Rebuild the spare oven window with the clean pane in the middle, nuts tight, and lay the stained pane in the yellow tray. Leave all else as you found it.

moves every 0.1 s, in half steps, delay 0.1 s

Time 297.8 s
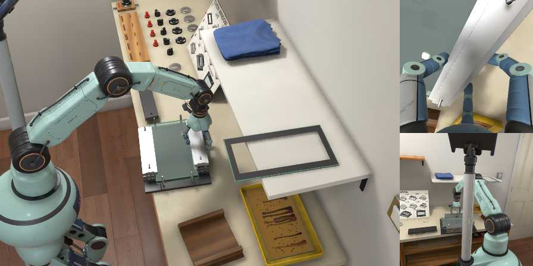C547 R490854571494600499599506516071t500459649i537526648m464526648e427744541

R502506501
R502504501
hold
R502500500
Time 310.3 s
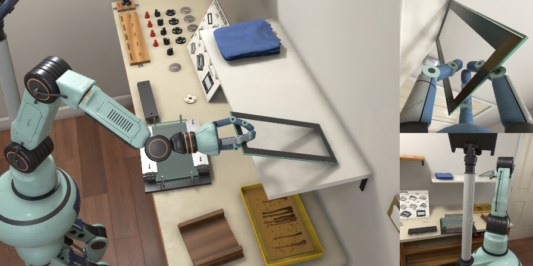C547 R528739475598498517498400500008t500484648i509506647m491506646e394710499

R485444498i499499501m501500501
R483442498501500496500i498494499m501495500
R483446498i497490497m502491499
R487458497
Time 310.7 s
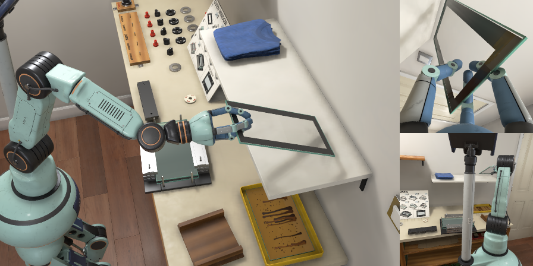C547 R525730474598497517498400499012t500484648i510508649m491509648e389707501

R494476500501500496500
R500490500
hold
hold
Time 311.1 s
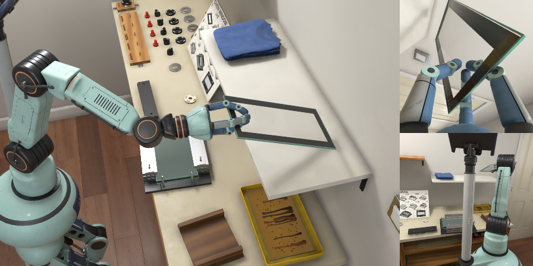C547 R524724474599497517497400499008t500483649i509503647m491504648e386706502

hold
hold
R465502507501490496500
R430508516500482494500
R406508520500476494500
